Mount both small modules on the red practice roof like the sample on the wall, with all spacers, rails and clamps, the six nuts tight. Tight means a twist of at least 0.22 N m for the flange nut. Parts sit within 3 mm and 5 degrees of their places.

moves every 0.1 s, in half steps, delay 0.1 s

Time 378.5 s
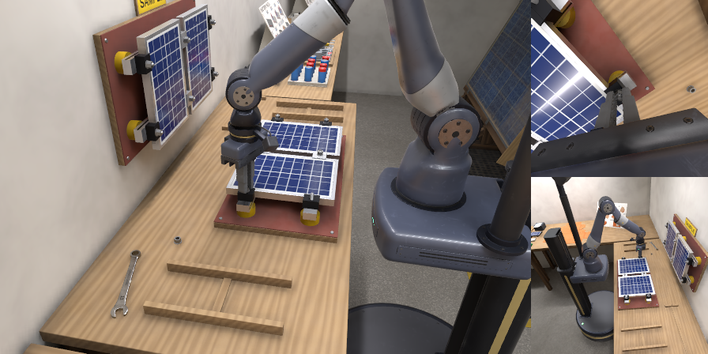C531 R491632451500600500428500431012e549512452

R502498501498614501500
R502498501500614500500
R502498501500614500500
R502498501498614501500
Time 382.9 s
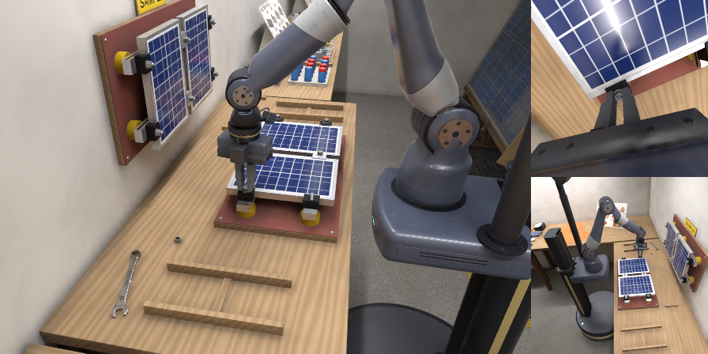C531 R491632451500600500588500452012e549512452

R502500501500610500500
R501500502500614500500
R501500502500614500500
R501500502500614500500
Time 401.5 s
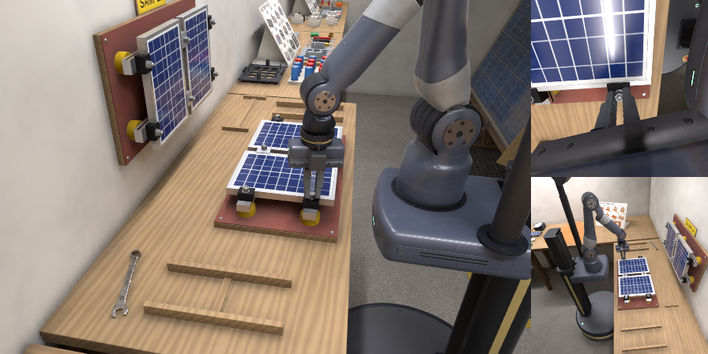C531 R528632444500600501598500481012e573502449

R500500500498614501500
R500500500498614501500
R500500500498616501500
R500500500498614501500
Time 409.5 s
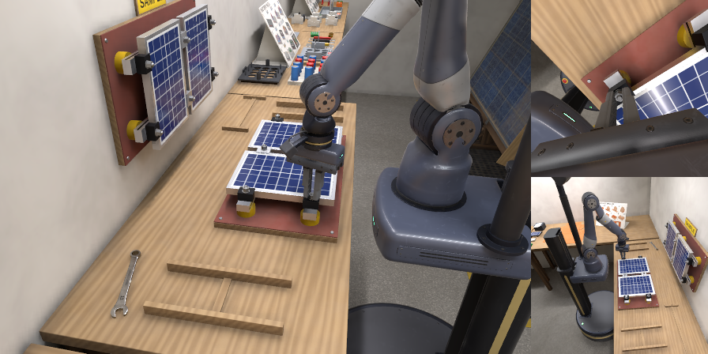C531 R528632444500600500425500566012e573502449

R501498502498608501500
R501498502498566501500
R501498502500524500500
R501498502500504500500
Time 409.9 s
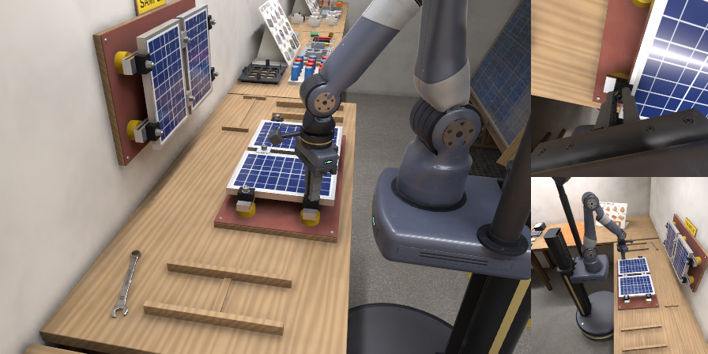C531 R528632444500600500468500595012e573502449

hold
R501498502500500500510
R501498502500498500508
R501500502500488500500
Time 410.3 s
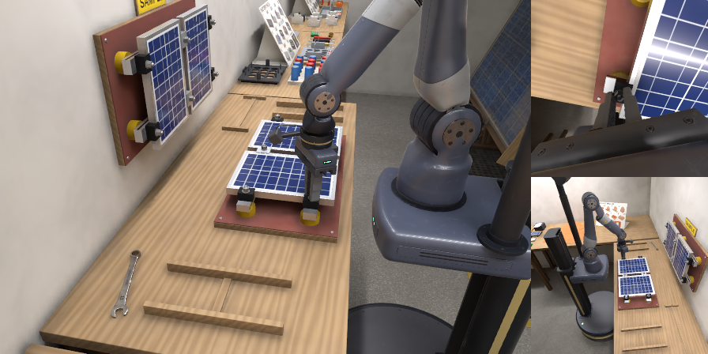C531 R528632444500600500468500595020e573502449

R501500502500448500500
R502500501500408500500
R502498499500388500500
R500500500500384500500
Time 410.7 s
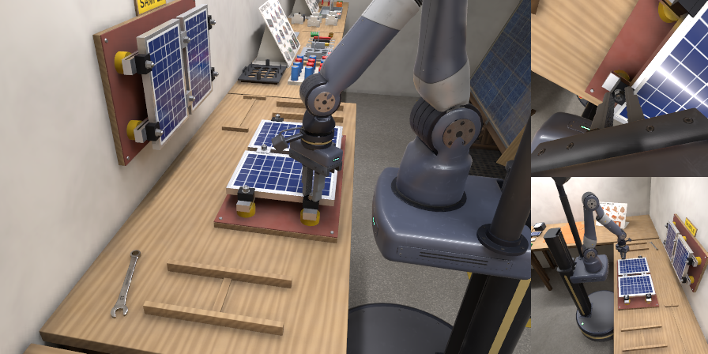C531 R528632444500600500421500561020e573502449

R500500500500384500500
R501500502500386500500
R501498502501384502500
R501498502501386502500
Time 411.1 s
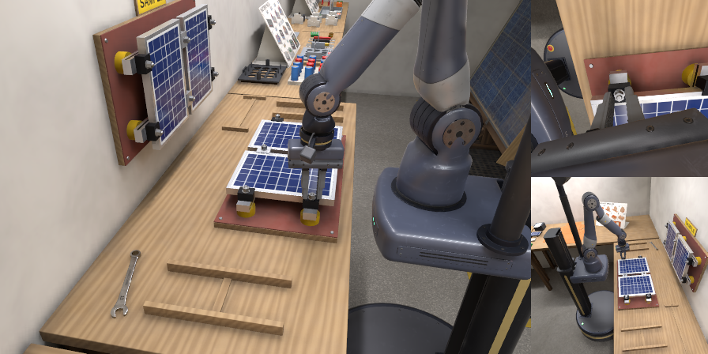C531 R528632444500600500402500478020e573502450

R502500501502386499500
R500500500502386499500
R500500500500384500500
R501500502500384500500
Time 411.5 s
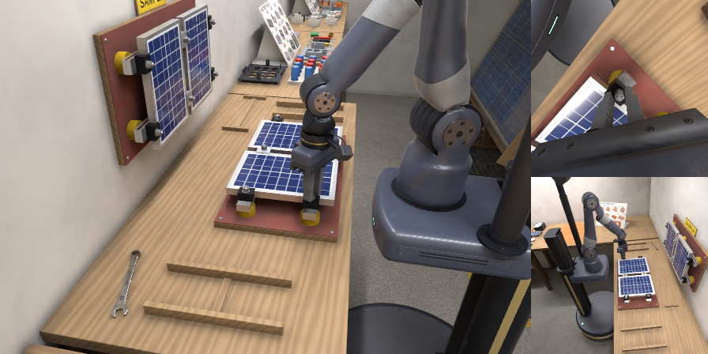C531 R528632444500600500453500412020e573502449

R501500502500386500500
R500498500500386500500
R502498499502386499500
R502500501502384499500
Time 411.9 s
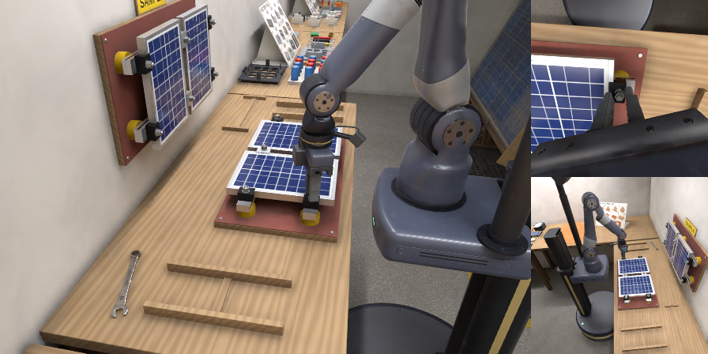C531 R528632444500600500547500412020e573502449

R501500502500386500500
R501500502500384500500
R501500502500386500500
R500500500500384500500
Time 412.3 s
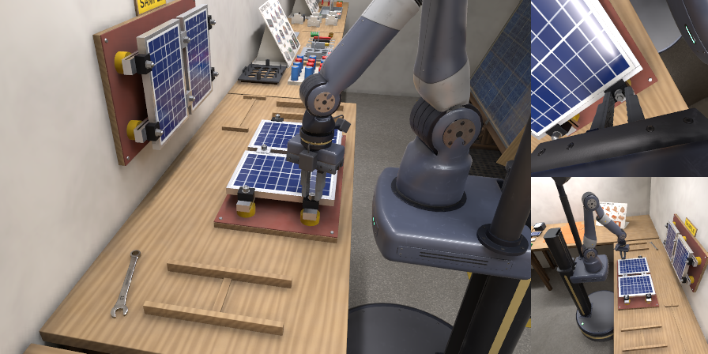C531 R528632444500600500595500468020e573502449

R500498500501386502500
R502498501501386502500
R502500501502384499500
R501500502502394499500
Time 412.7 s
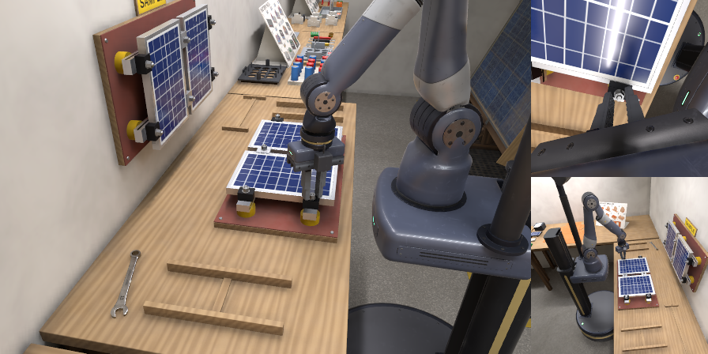C531 R528632444500600500586500552020e573502449

R500500500500432500500
R501500502500478500500
hold
hold
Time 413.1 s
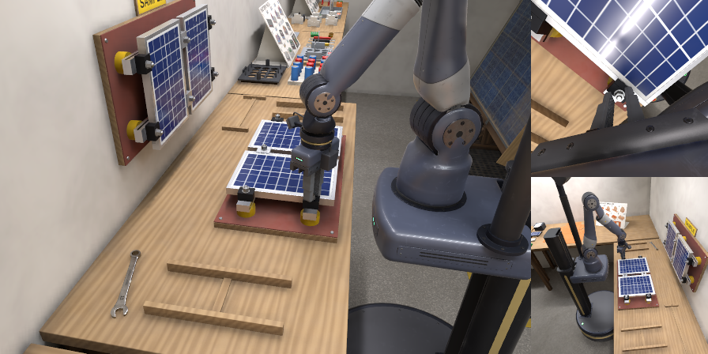C531 R528632444500600500566500575020e573502449

R500498500500504500480
R500498500498512501500
R500500500498552501500
R502500501500592500500
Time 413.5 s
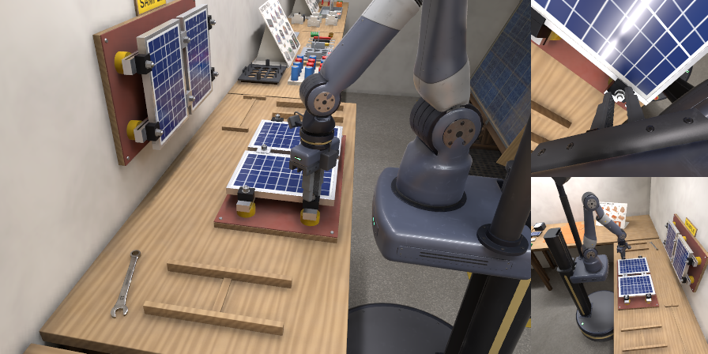C531 R528632444500600500584500554020e573502449

R502500501500612500500
R501500502500616500500
R501500502500616500500
R501500502498614501500
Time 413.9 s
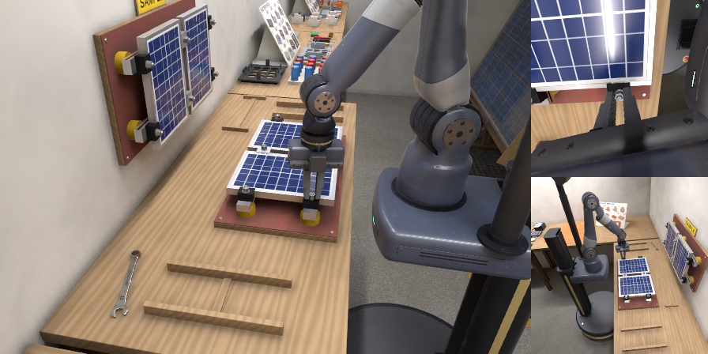C531 R528632444500600500596500472014e573502449

R501500502498614501500
R501500502500616500500
R501500502500614500500
R501500502498616501500
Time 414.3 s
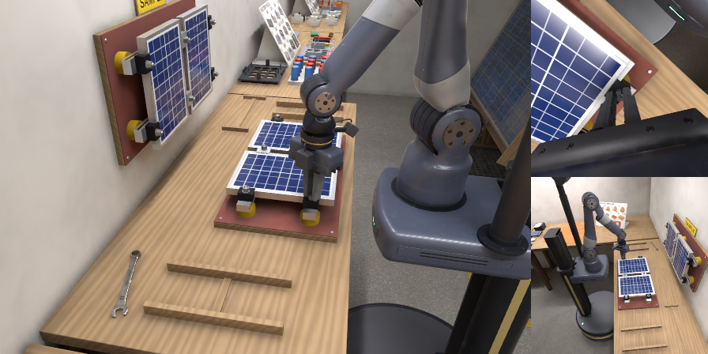C531 R528632444500600501549501413014e573502449

R501500502498614501500
R501500502498614501500
R501500502498614501500
R501500502498614501500
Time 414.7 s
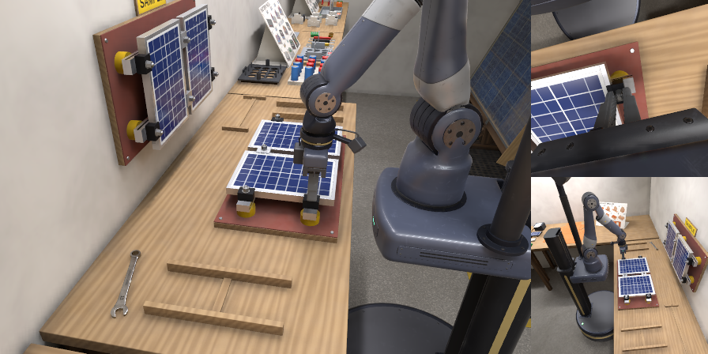C531 R528632444500600500466500406014e573502449

R501500502498616501500
R501500502498616501500
R501500502498616501500
R501500502498618501500
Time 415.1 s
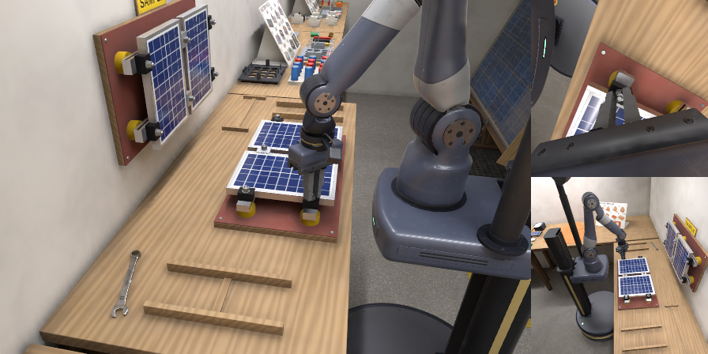C531 R528632444500600500406500465014e573502449

R501500502498618501500
R501500502500614500500
R501500502500614500500
R501500502500616500500
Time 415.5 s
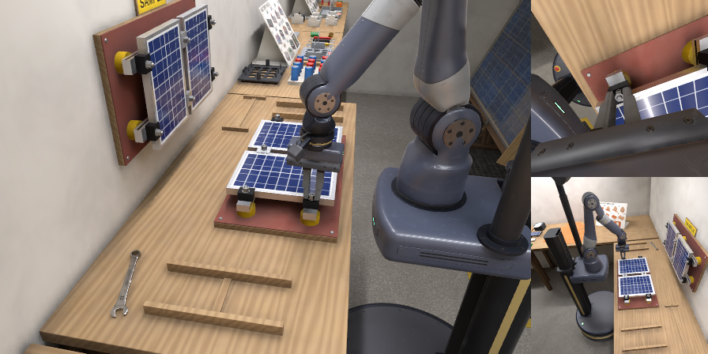C531 R528632444500600500413500550014e573502449

R501500502500614500500
R501500502498606501500
R501500502498566501500
R501500502500524500500
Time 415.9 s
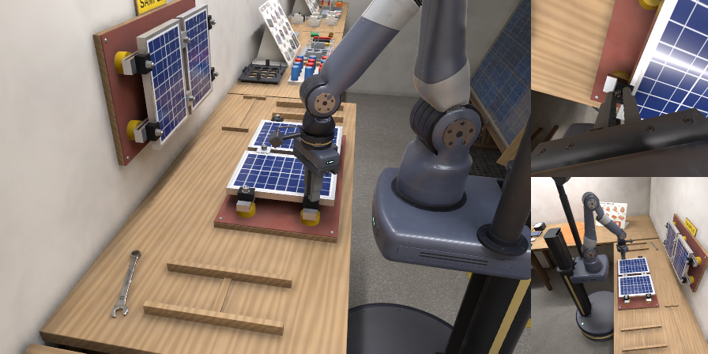C531 R528632444500600500467500594014e573502449

hold
hold
R501500502500496500510
R501500502500488500506
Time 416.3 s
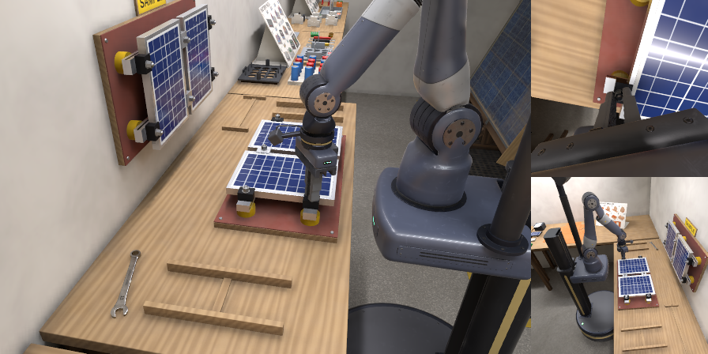C531 R528632444500600500468500595014e573502449

R501500502500450500500
R501500502500408500500
R501500502500390500500
R501500502502386499500
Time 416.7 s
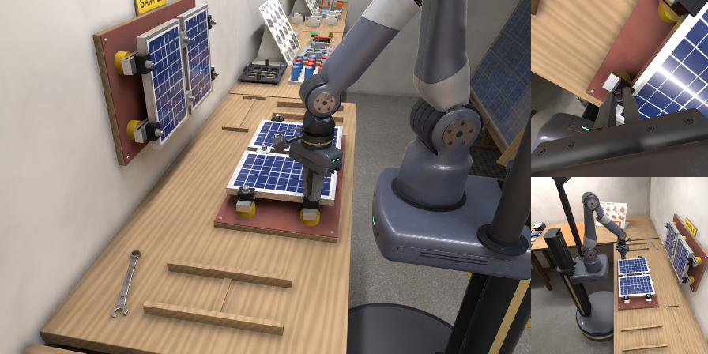C531 R528632444500600500421500562019e572502449

R501500502502388499500
R500498500500388500500
R501498502500388500500
R502500501500388500500
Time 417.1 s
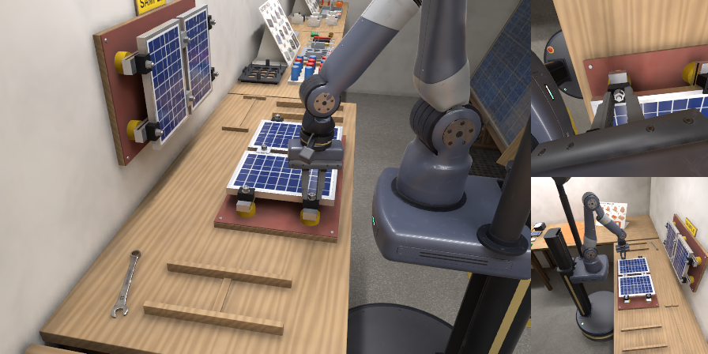C531 R528632444500600500402500482020e573502449

R502500501500388500500
R500500500500390500500
R500498500500386500500
R500498500500386500500
